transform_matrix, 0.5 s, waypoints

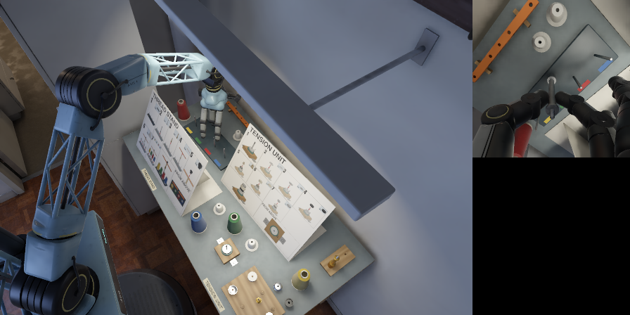R 717 460 958, 0 -1 -100, -66 -75 0, 7, tips 0 -15 175, 30 95 177, 0 15 178, -30 95 176. Base. Camera 419 -375 1982, 23 51 -83, 90 -44 -2
matrix: 0.752 -0.660 0.002 0.717 -0.660 -0.752 -0.006 0.460 0.005 0.003 -1.000 0.958; gripper: 0.007; thumb: 0.000 -0.015 0.175; index: 0.030 0.095 0.177; middle: 0.000 0.015 0.178; ring: -0.030 0.095 0.176
base: 0.000 0.000 0.000

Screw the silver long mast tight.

matrix: 0.898 -0.441 0.001 0.715 -0.441 -0.898 0.002 0.462 0.000 -0.002 -1.000 0.959; gripper: 0.010; thumb: 0.000 -0.017 0.175; index: 0.030 0.094 0.177; middle: 0.000 0.017 0.178
